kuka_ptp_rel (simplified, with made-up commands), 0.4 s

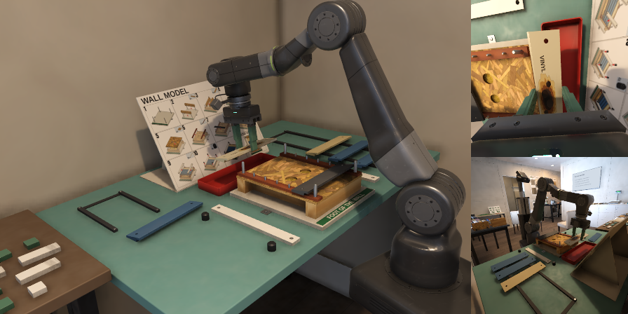R joints -21 39 64 1 85 96, 589 132 98, -13 -4 -99, 96 24 -14, 50. Torso joints 298. Base. Camera -444 788 534, 80 -48 -36, -53 -85 -5

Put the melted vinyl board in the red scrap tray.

PTP_REL {A1 0.06, A2 4.82, A3 -1.03, A4 -0.19, A5 -3.94, A6 -0.06}
GRIP(39.6)
